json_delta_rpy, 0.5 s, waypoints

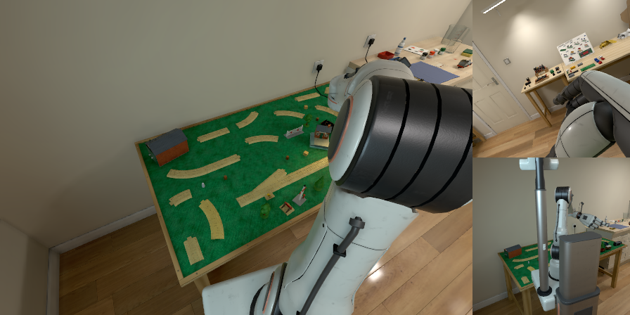R 243 -480 1231, -17 -87 -47, -99 17 4, 97, tips 21 -16 175, 22 143 178, 9 62 105, -14 57 94, -30 56 85. Base. Head -16 47. Camera 17 133 1617, 66 -19 -73, -27 -96 0

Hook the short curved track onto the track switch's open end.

{"arm": {"position": {"x": 1.4, "y": -0.6, "z": -0.6}, "rotation": {"roll": -0.1, "pitch": 0.0, "yaw": 0.0}, "thumb": {"thumb_x": -0.2, "thumb_y": 0.2, "thumb_z": 0.1}, "index": {"index_x": -0.1, "index_y": 5.2, "index_z": -2.0}, "middle": {"middle_x": 0.0, "middle_y": 0.1, "middle_z": -0.3}, "ring": {"ring_x": 0.0, "ring_y": 0.1, "ring_z": -0.2}, "little": {"little_x": 0.8, "little_y": -0.4, "little_z": 0.8}}, "base": {"forward": 79.3, "left": -75.0, "turn_left": 11.7}}
